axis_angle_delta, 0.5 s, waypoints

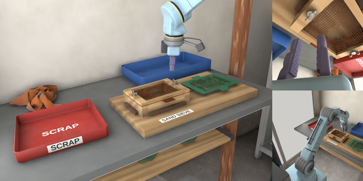R 671 51 956, 12 0 -99, -83 55 -10, 27. Camera 3 541 1230, 82 -41 -40, -48 -88 -7

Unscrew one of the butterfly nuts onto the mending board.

position: 0.4 -0.8 -2.8; rotation: 0.07 0.18 -0.98 38.7
